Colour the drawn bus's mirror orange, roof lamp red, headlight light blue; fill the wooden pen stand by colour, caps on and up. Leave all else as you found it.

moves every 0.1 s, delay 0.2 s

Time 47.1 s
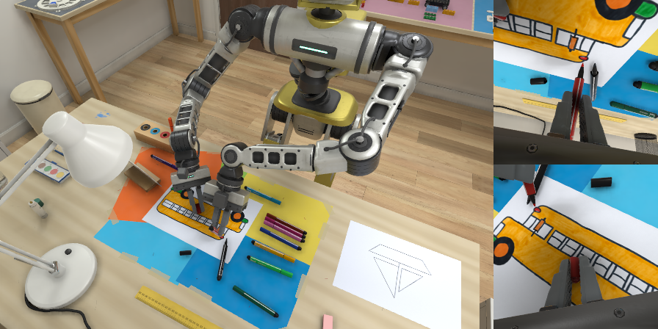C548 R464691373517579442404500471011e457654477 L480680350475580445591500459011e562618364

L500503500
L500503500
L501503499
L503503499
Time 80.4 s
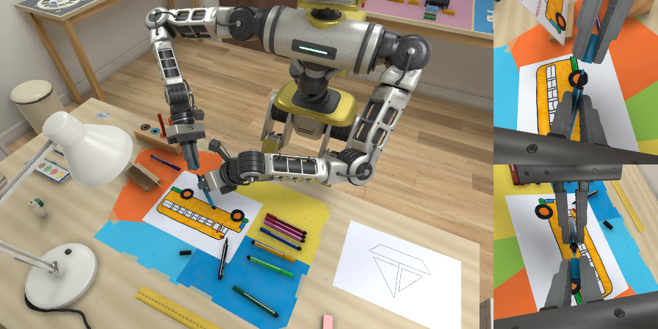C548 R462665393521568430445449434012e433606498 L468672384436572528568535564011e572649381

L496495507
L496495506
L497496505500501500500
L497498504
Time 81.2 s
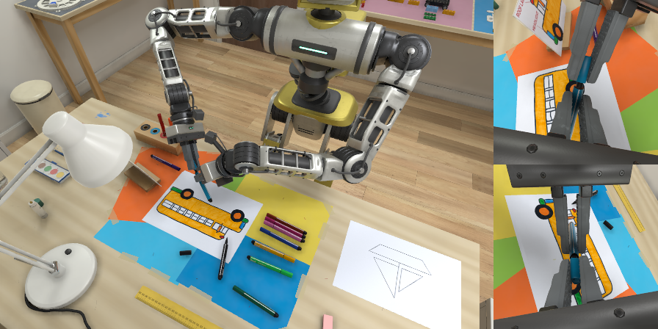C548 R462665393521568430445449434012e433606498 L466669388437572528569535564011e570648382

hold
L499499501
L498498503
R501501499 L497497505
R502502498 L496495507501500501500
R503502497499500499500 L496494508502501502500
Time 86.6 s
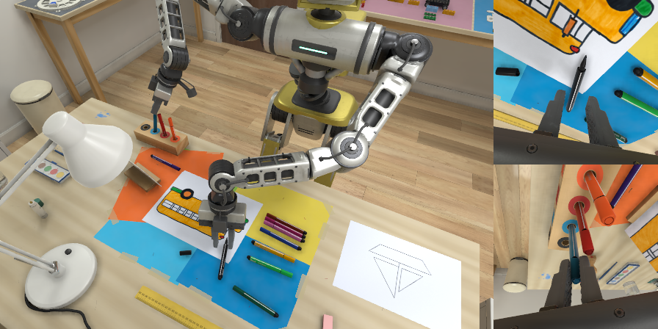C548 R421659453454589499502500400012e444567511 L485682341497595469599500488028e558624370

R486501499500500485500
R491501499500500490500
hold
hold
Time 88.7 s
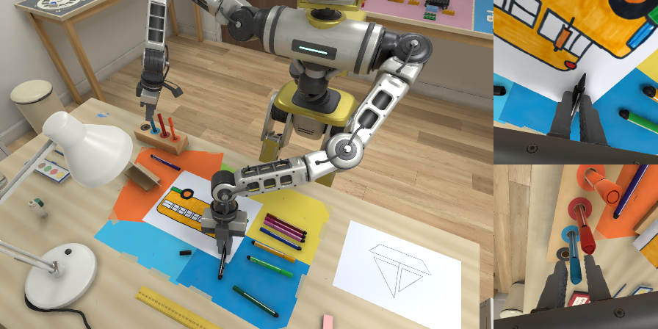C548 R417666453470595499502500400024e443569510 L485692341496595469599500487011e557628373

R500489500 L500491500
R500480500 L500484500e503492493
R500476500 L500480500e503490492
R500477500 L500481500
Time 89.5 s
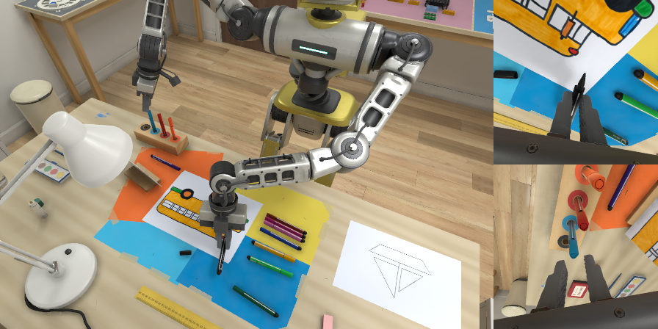C548 R417655453470595499502500400024e447563512 L485683341496595470599500487011e558624370

hold
hold
R503502492500498501504 L503498503503497501500
R508505482501497503500 L507495506507494503500
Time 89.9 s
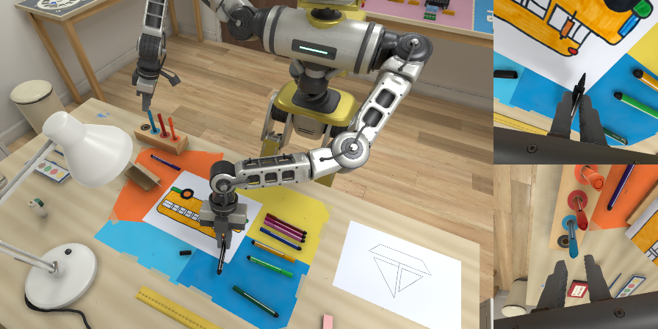C548 R417655453470595499502500400026e447563512 L485683341496595470599500488011e558624370

R515509468502495505500 L512492510513489505500
R519512457503492506500 L516490514518485506500
R518512457502492506500 L516489515518484506500
R515510463502494505500 L514489513516486505500
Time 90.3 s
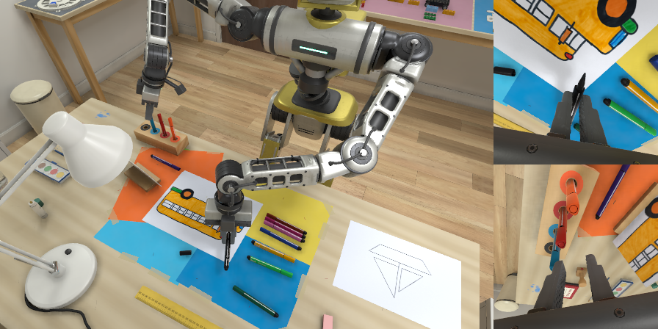C548 R423659438463593499512504401028e438577506 L491679346493599489599508507011e565626366

R515510466502495505500e492588474 L513490513515487505500
R518512460502494506500e500584459 L515488514517485506500
R522513450503492507500e504570443 L517486516521483507500
R525514445504491508500e504546434 L518484517522481508500
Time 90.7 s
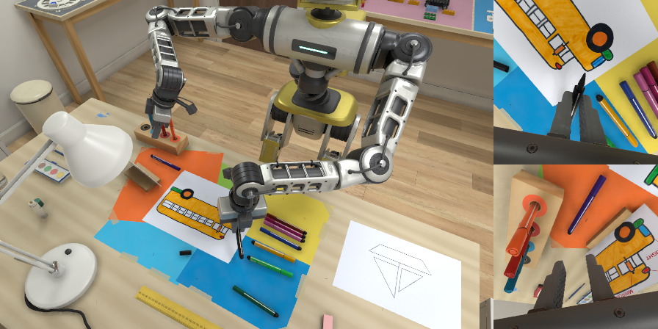C548 R430664421456590498520508402028e433614494 L497674352484598511594512531011e574630364

R525514444503490508500e504522434 L518484517522481508500
R524513446503490508500e505507436 L519484517523481507500
R524513447502492507500e507498438 L518484517523481507500
R521513448501495503500e509492442 L519487518525483504500
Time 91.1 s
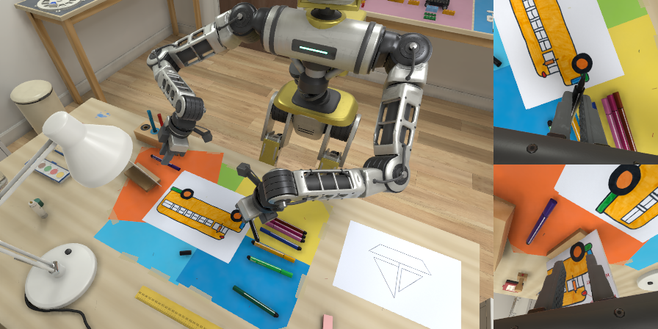C548 R439669400447585497530515406028e435627466 L504668359469589533582508556011e587638364

R518512451500499499500e511488448 L520490518527485501500
R515511454498504496500e512485454 L522494519530487498500
R513510456497507493500e515488460 L523497519532489496500e521514512
R512509457496509491500e519496466 L524499520534490495500
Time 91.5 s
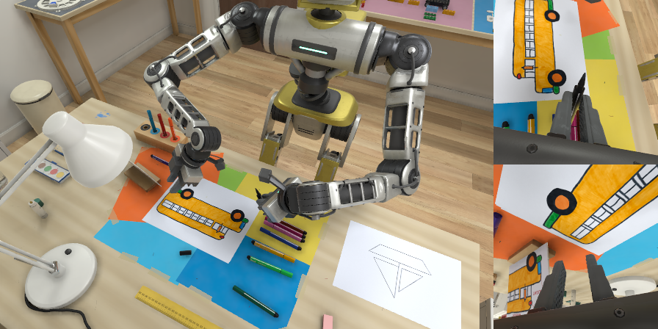C548 R447674378446584496531516406028e440622442 L513663366456570556566483573011e597646369

R512509457496509491500 L524498519534490494500
R512509456496509491500 L523497518533490494500
R512509456496509491500 L523497517533490495500
R512508457496509491500 L522497517532490495500
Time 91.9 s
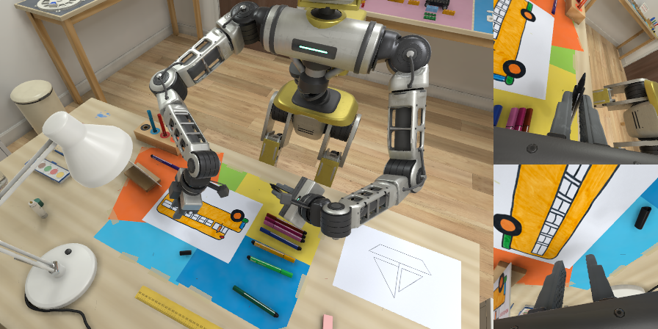C548 R452678357458591499518507402028e449621427 L525662375449536578550439561011e606652376

R511508460496508492500 L521498515530491495500
R509507469496506494500 L516498511524493496500
R506505480497504495500 L511499507516496498500
R503503490499502497500 L505499503508498499500
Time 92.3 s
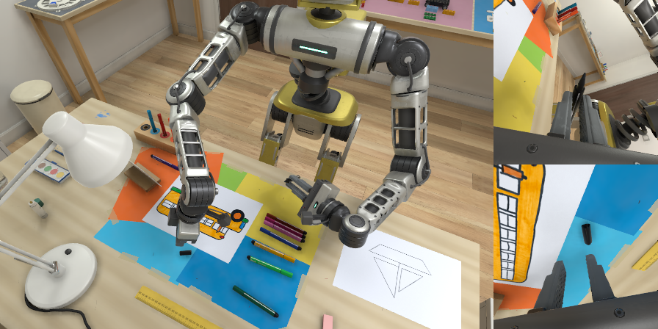C548 R456681343467594499508501400028e463620414 L532661380441510580539417539011e616658387

hold
L500500500
hold
R500501500500500500493
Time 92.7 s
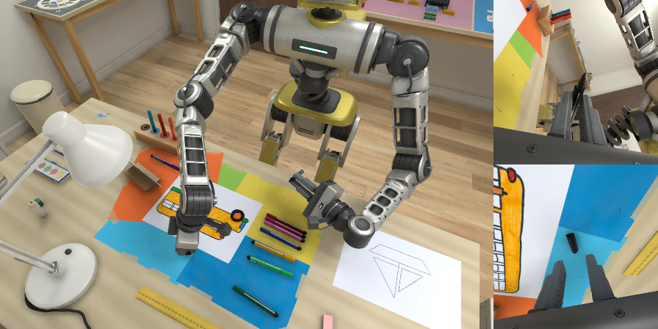C548 R457682340469595498506500400028e466619412 L533661381440505580538414533011e617659389

R500505500
R500512500
R500519501
R500523501
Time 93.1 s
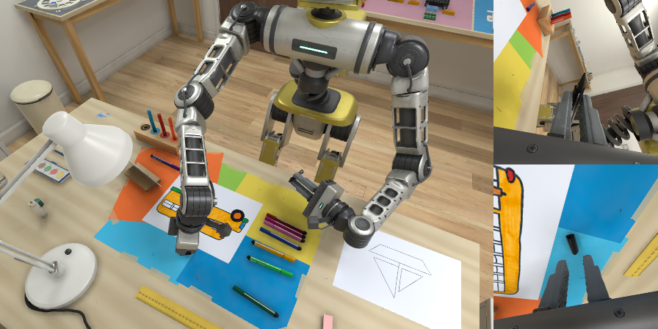C548 R457685340469595498506500400021e467620412 L533661381440505580538414534011e617659388

R500519501
R500511500
R500505500
hold
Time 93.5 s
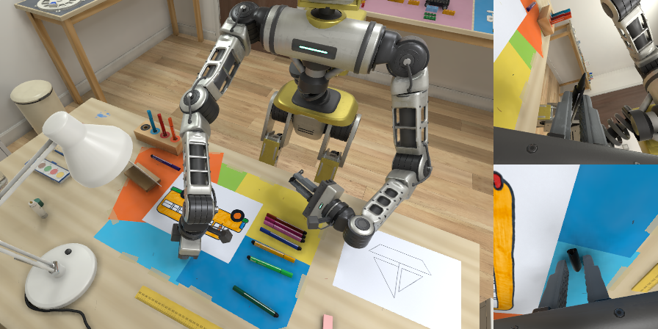C548 R457691340469595498506500400021e470623412 L533661381440505580538414534011e617659388

hold
R500500500500500500479
hold
hold
hold
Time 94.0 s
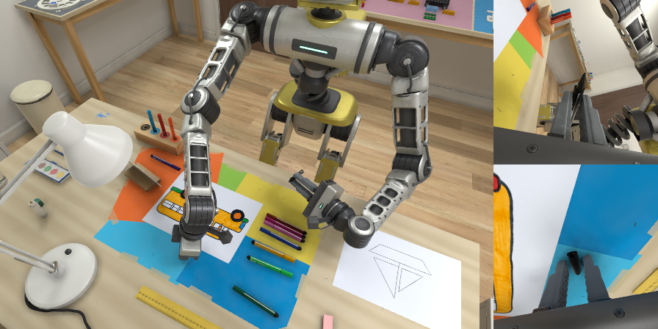C548 R457692341469595498506500400012e470623412 L533661381440505580538414534011e617659388

hold
R500494500
R501487500499499500500
R507478502497497501500
R516472505495493502500
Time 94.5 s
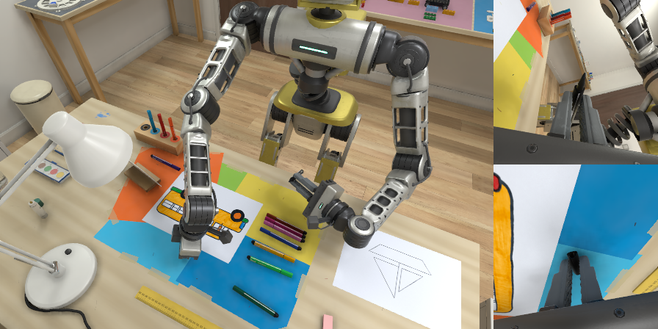C548 R457689341469595498507500400012e468622412 L533661381440505580538414534011e617659388

R526472509493488503500e473502519 L499499499
R533476513491485503500e476505520
R540477515489482504500 L499499499
R547475516486479505500 L499499499
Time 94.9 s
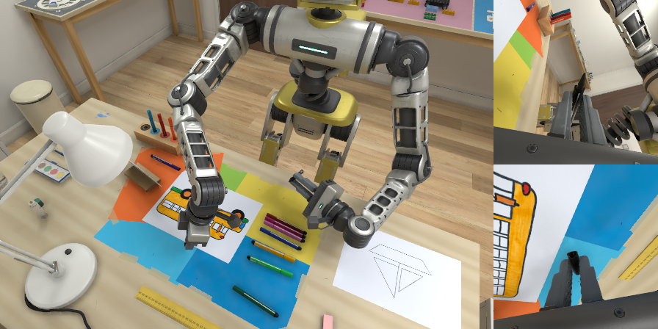C548 R466679343467593485520492402012e457623420 L533660381440505580538414534011e617659388

R553473518485477505500 L499499498
R555471518485476505500 L499499498
R556471518485475506500 L499499498
R556471519484475506500 L499499498
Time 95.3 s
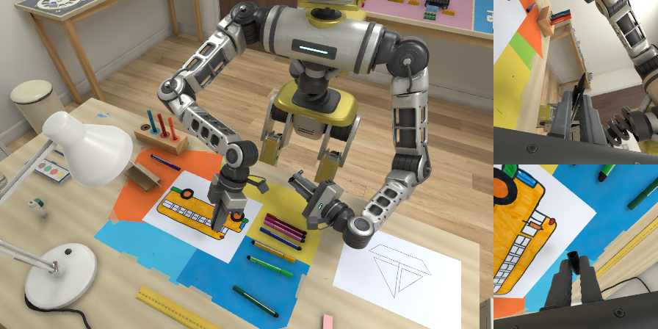C548 R489666351471583453554473420012e451623426 L533660380440505580538414534011e617659388

R556471519484476505500e503501497 L499498498
R554472519485477505500e507501493 L498498498
R547477517488480504500 L497497497
R533484513491486503500e507493490 L496497495
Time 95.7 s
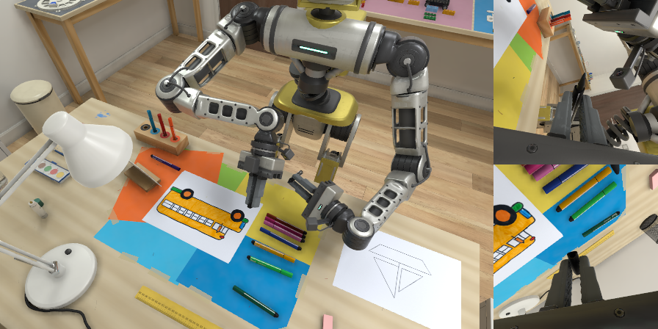C548 R513654360486567427580464452012e453622424 L532659379440505580538414534011e616658387

R519492508495492502500e504487490 L496496494
R509497504e502489493 L497497495
hold
hold
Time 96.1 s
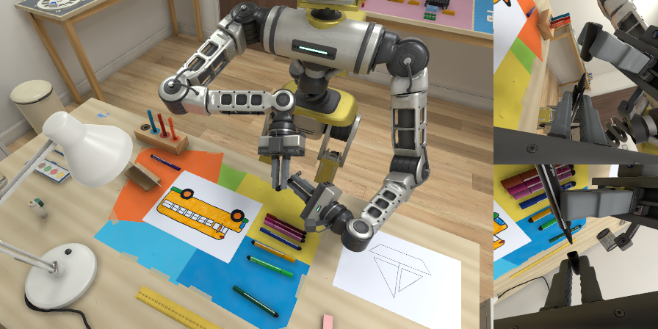C548 R523649364495560420587463467012e454618420 L531658377440505580538414534011e614658385

hold
L499499499
L499497498
L498496496500501500500
L497495494e497495491
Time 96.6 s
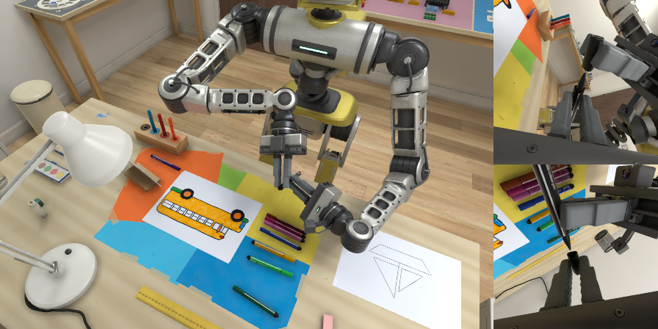C548 R523649364495560420587463467012e455618420 L530657377440505580538414534011e614658385

L496495494e499493489
L496496494e499494491
L497497495e498496494
L498498496
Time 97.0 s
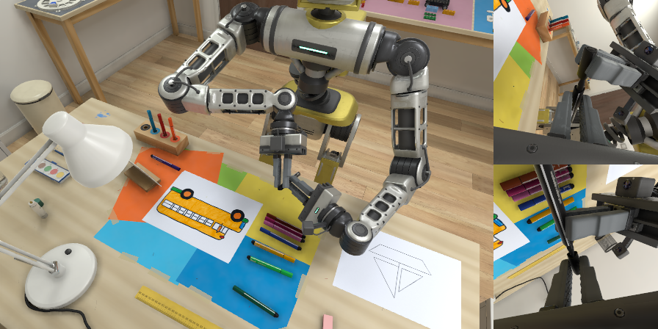C548 R523649364495560420587463467012e455618420 L529656375441505580538414533011e613655381

hold
hold
hold
L499499499
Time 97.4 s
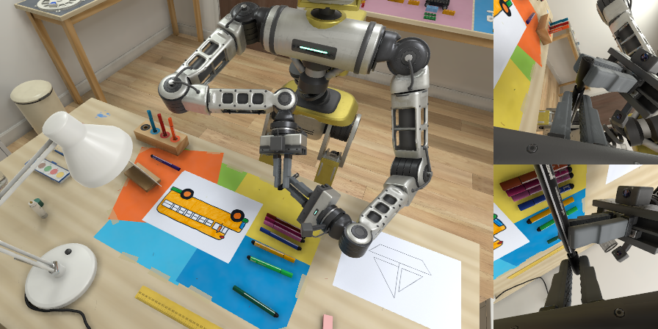C548 R523649364495560420587463467012e455618420 L528655373441505580538414533011e612655380

R500501500 L498498497
R501502501 L497497496
R502503503501499500500 L497496495500499500500
R503503504502499499500 L497495495500499501500
R505505506503498499500 L497494493500498502500
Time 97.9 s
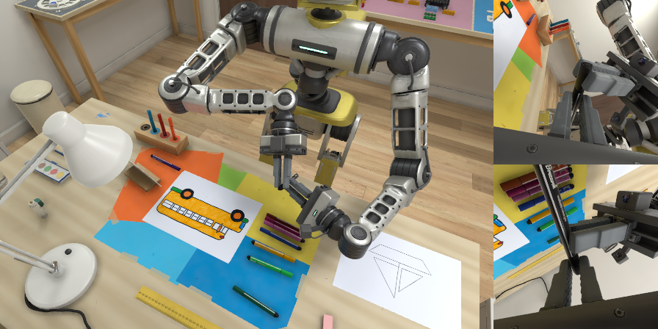C548 R523649364495559420587463467012e455618420 L527654372441506580537414533011e611654379

R507507508 L496493492500497502500
R508508510504497499500 L496492492500496502500
L496492492
hold
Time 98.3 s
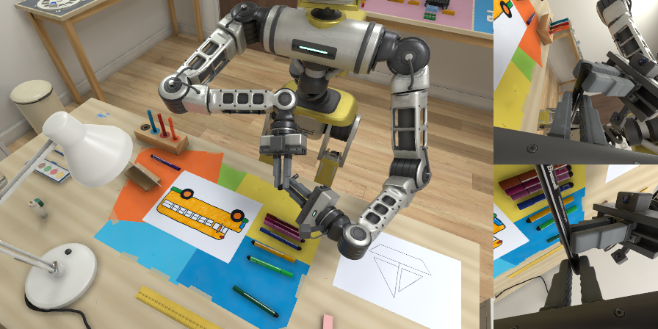C548 R523649364495559420587463467012e455618420 L527654372441506581538414534011e611654378

R506507507504498499500 L496494493
R504506505503499499500 L497496495501497502500
R502503503502499500500 L499497497501498501500
R500501500500500500500 L500499500501500501500
R499500499 L500500501500500500500
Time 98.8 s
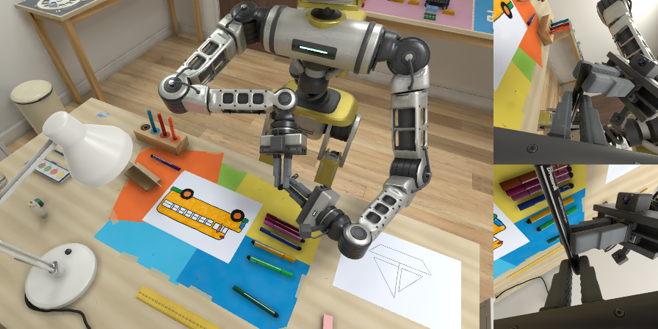C548 R523649364495559420587463467012e455618420 L527654372441506580538414534011e611654379

R498499498 L501501502
L501501502
R498499497499501501500
L501502502500501500500
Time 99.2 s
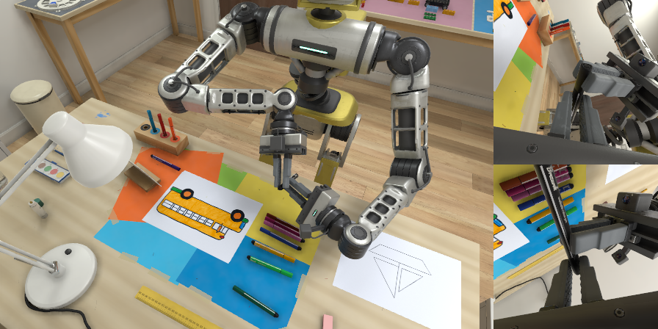C548 R523649364495560420587463467012e454618420 L527654372440506580537414534011e611654379

hold
R498499498499501500513 L501501502
R499499499
R499500499500500500500 L500500501
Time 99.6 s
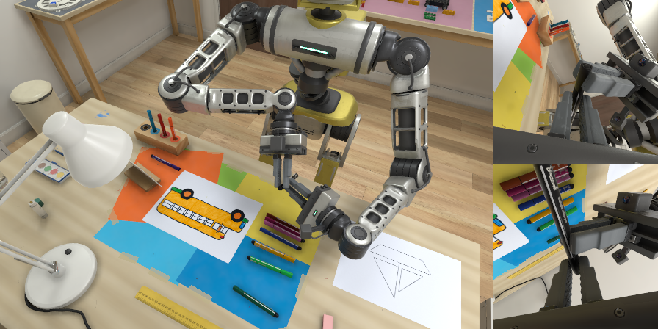C548 R523649364495560420587463467012e454618420 L527654372441505580538414534011e611654379

R499501498505498498500 L500500500500500500500
R499502498511496496500
R500504497520492493500
R501504497527488490500
R501503498530487488500
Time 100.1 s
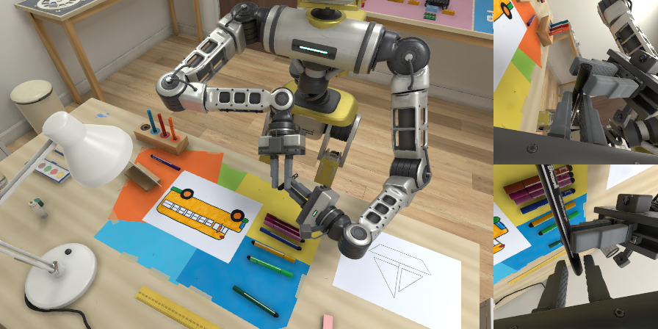C548 R523650363504572431587464467025e452615422 L527654372441505580538414534011e611654379

R501502501532487488500
R502502502533486488500
R503501503533486487500
R503501505533486487500
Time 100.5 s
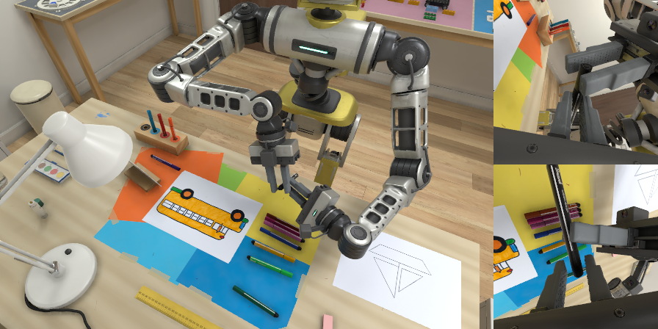C548 R522651362525591467587464466025e451609421 L527654372441505580538414534011e611654379

R503500506532486487500
R503500506532486488500
R503500507530487489500
R502500506523491491500
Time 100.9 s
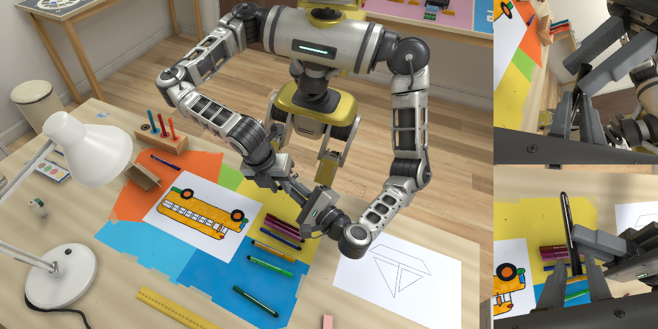C548 R524651364546585525587463467025e462611412 L527654372441506580538414534011e611654379

R501500504515494494500
R500500502507497498500
R500500500502499500475
hold
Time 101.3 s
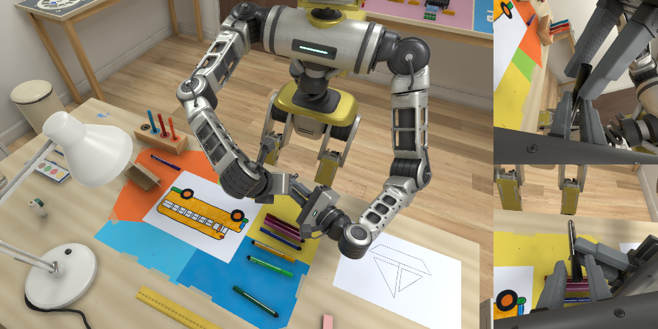C548 R525651366550571549587462467025e472612407 L527654372441505580538414534011e611654379

hold
hold
L500500500500500500517
hold
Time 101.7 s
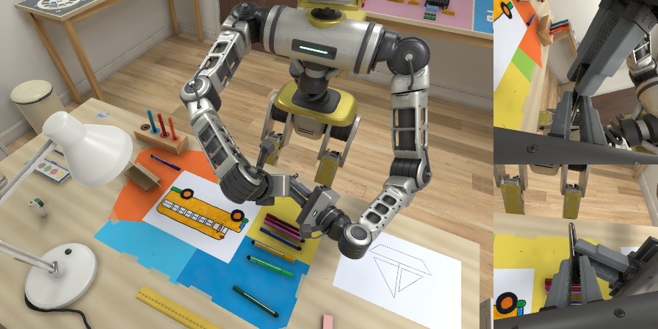C548 R525651366549571550587463467012e472612407 L527654372441505580538414534011e611654379

hold
hold
L501500500
L505501496
L511502492
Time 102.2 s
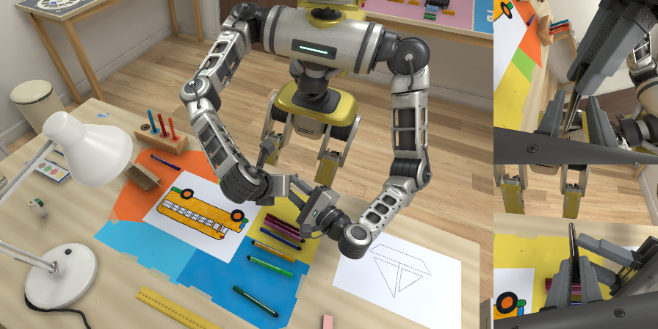C548 R524651366549572550587463467012e472612407 L527654372441505580538414534028e611654379

L513502490e509494494
L512501491e511492492
L508501495e507494494
L503500498
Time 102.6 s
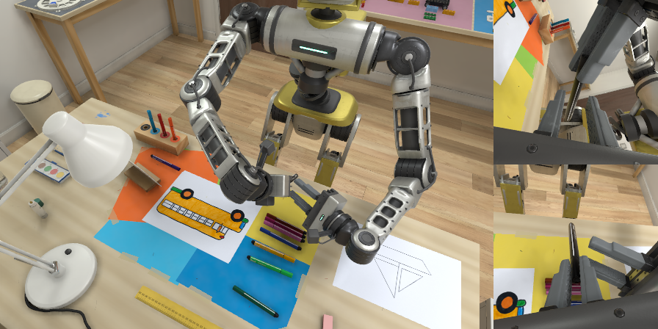C548 R524651366549572550587463467012e472612407 L532655368441505580538414534028e614652377

hold
hold
R495499500499501501500
R487498502498502503500 L500499500
R474497512496504506500 L501498499
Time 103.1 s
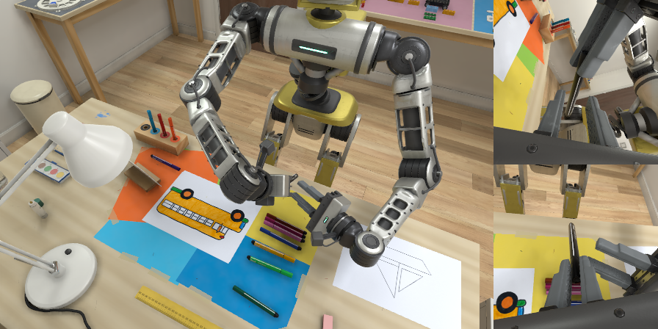C548 R524651366549572549587463467012e472612407 L533655368441505580538414534028e615651376

R463498522494507509500 L502497498
R455499531492509511500 L503496498
R451501536491509512500 L503495498
R450501539491509512500 L504495497
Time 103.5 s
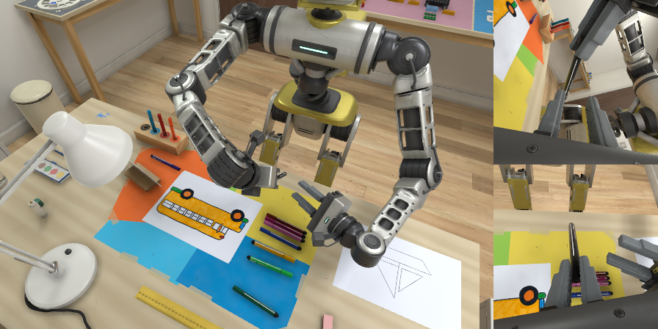C548 R512650373545580540588470463012e453611419 L534654367441505580538414534028e616651376

R450501539491509513500 L504496497
R450501539491510513500 L503496497
R449500539491510513500 L503496497
R448500539491509513500 L503496497
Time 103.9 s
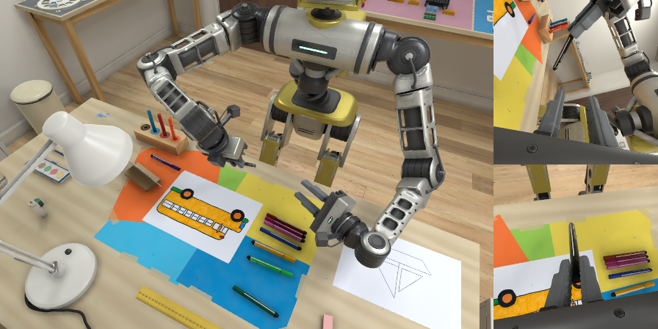C548 R488651391531593519586482452012e435607443 L535652366441505580538414534028e616650375

R449500539491509513500 L504496498
R449500539491510513500 L504495498
R448500539491510514500 L503495497e505494495
R448500539491510514500 L503495497e506493494
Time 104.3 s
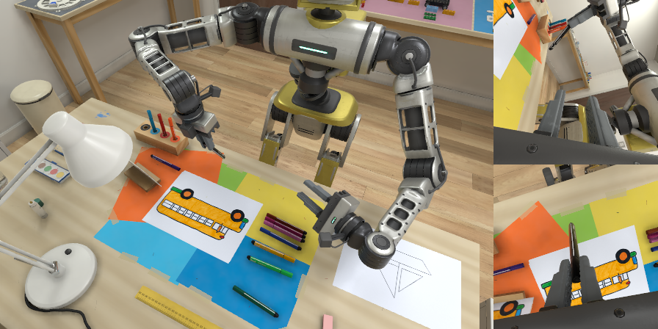C548 R468651406516599504582489443012e428602473 L537650365441505580538414534028e617649375

R448500539491510513500 L504496497e506493495
R448500539490510513500 L504496498
R448499540490510513500 L503496497
R448499540491510513500e534480557 L503495497
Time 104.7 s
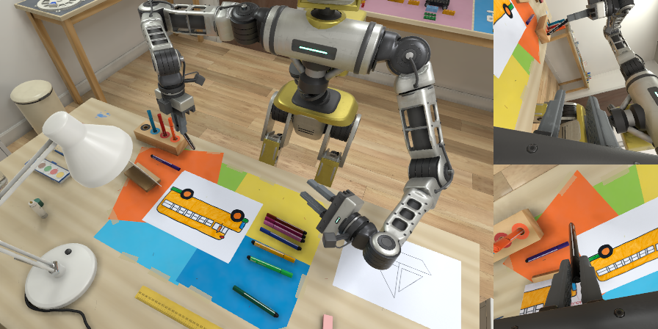C548 R446651423496599489574496432012e434594503 L538648364441505580538414534028e620646373

R448499540491510514500e538482551 L503495497
R448498540490510514500e540485544 L503496497
R451498540491509513500e538488536 L503496498
R461501536493508510500e531491526 L503496498
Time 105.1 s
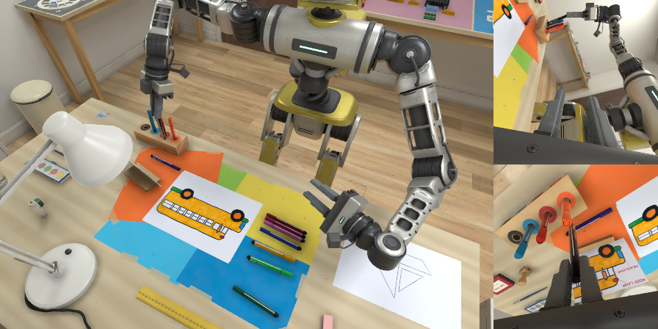C548 R424651440474594477563499423012e450586526 L540646362441505580538414534028e620646372

R474505532495506507500e525494518 L502498498
R490509525497503504500 L501499499
R502510519499501502500
R506509514
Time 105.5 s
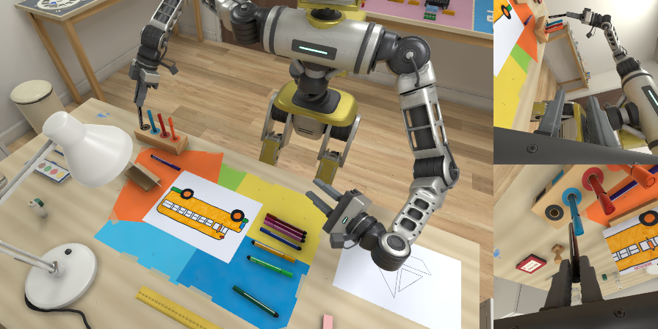C548 R409652455459587472555499417012e462583535 L541645361441505580538414534028e621645371

R505507509
R503504504
R501501501
hold
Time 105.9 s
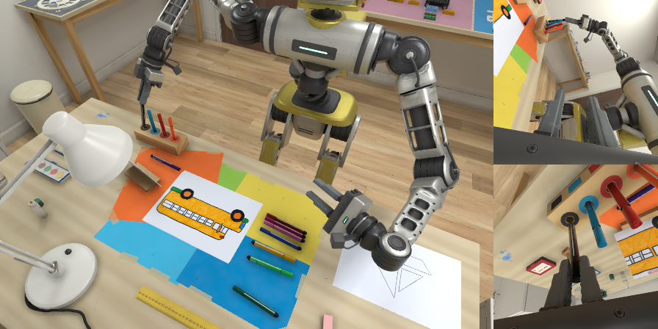C548 R411655461458586472555499417012e465582536 L541645362441505580538414534028e621645372

hold
R499505500
R498509499
R499508499
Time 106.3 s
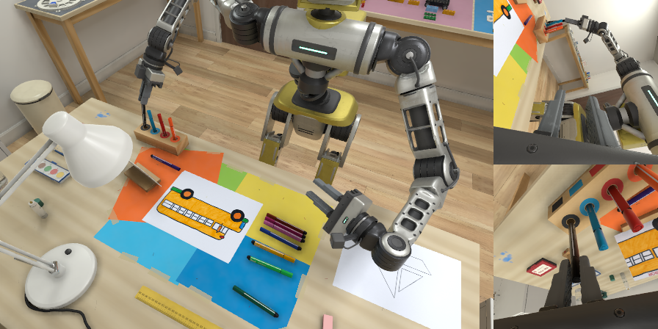C548 R411657461458586472555499417012e465582536 L541645362441505580538414534028e621645372

R500504500
R501502501
R501502501
R498502499503501495500
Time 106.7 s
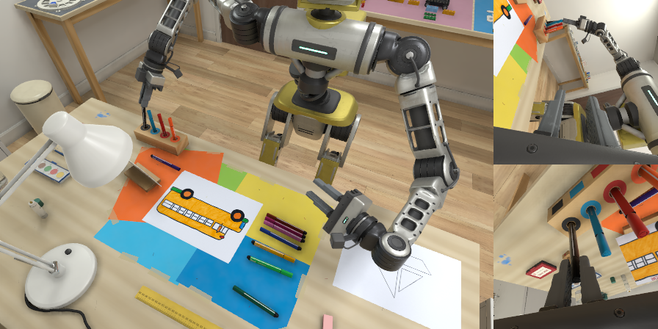C548 R411658461458586471555499417012e464583536 L541645362441505580538414534028e621645372

R493503496506501491500
R489503493508500488500
R489502493508499488500
R494500495505500492500
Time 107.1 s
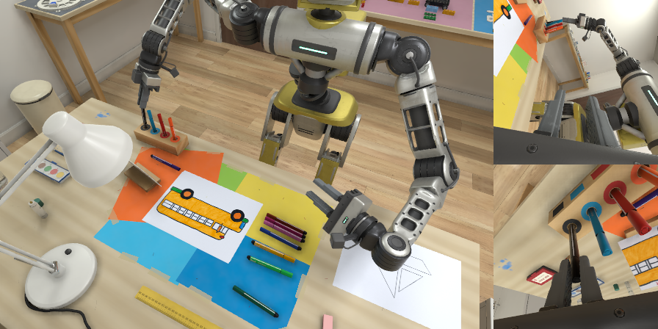C548 R408659459470593479555499416012e457583531 L541645362441505580538414534028e621645372

R498500498
hold
hold
R500503500
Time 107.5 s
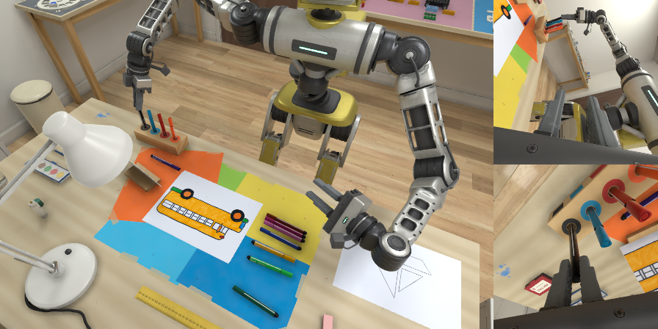C548 R407659458474595482554499416012e453583528 L541645362441505580538414534028e621645372

R500506500
R500510500
R500512500
R500511500
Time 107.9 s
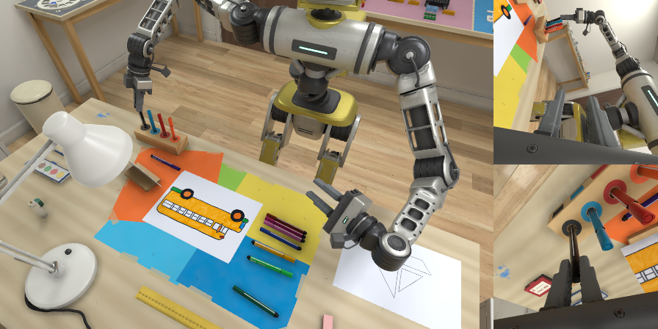C548 R407663458474595482554499416012e452584527 L541645362441505580538414534028e621645372

R500508500e498504499
R500504500
R500502500500500500512
L500500500
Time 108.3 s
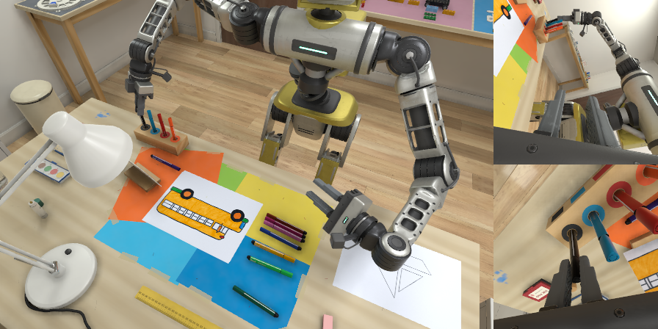C548 R407665458474595482554499416012e452585527 L541645362441505580538414534028e621645372

hold
hold
R500499500
R500495500
